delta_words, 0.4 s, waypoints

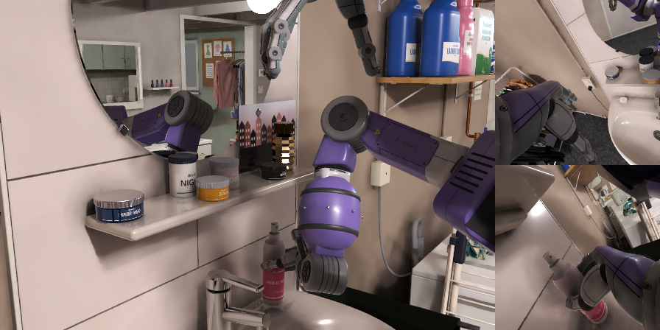R 60 425 1036, -72 36 60, 64 0 77, 43, tips 15 15 124, 21 72 125, 4 73 125, -12 71 121. L 84 0 568, 0 100 0, 99 0 13, 96, tips 15 12 123, 21 -106 124, 4 -106 125, -13 -107 122. Camera 1436, 0 20 98, 100 1 0

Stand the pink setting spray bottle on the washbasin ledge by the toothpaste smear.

R left 4 down 13 away 1 ccw 1 close 15t501524496i500488498m500493499r500497500 L right 1
